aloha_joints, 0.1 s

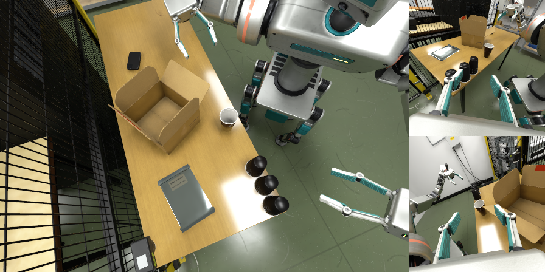R joints -18 53 97 136 -66 87 -41, 411 -389 239, 60 71 -38, 70 -69 -20, 94. L joints 98 31 -30 84 -105 115 -90, 679 129 178, -15 -88 -46, -98 20 -6, 76. Torso joints 80. Camera 881 -150 721, -34 -18 -92, -41 91 -3
[1.709, 0.547, -0.517, 1.469, -1.834, 2.005, -1.574, 0.53, -0.310, 0.921, 1.695, 2.374, -1.156, 1.514, -0.724, 0.65, 0.080]

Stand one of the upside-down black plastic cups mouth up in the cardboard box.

[1.827, 0.460, -0.675, 1.246, -1.917, 2.019, -1.685, 0.53, -0.371, 0.989, 1.755, 2.356, -1.183, 1.553, -0.547, 0.65, 0.080]
